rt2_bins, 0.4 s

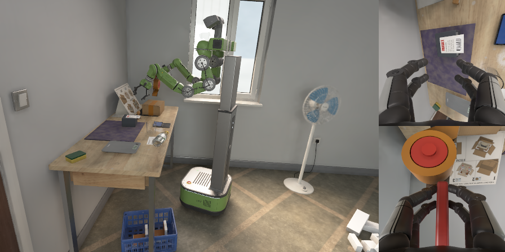R 704 -228 369, 78 22 -58, -26 96 1, 15, tips 18 -14 146, 18 18 147, -18 16 146, -18 -15 145. L 551 334 272, 48 14 -87, -83 -24 -50, 55, tips 18 36 147, 18 -35 146, -18 -35 147, -18 36 147. Base. Camera -448 1866 657, 32 -89 -33, -93 -36 6

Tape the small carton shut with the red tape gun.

0 147 63 101 146 137 126 253 128 128 128 128 127 128 128 128 128 128 128 129 128 127 128 128 128 128 144 128 128 128 128 128 128 128 128 128 128 128 128 128 128 128
